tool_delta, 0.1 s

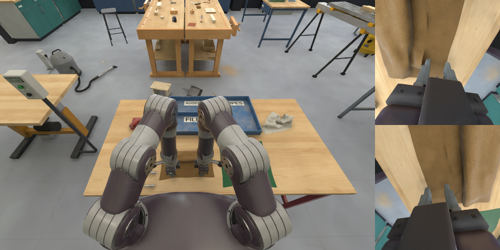R 81 835 316, 0 100 0, -1 0 100, 35. L -86 834 310, 0 100 0, 1 0 -100, 35. Base. Head 0 52. Camera 1666, 0 79 61, 100 0 0

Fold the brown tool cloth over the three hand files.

R500499517500500500500 L500501516500500500500 B500500500
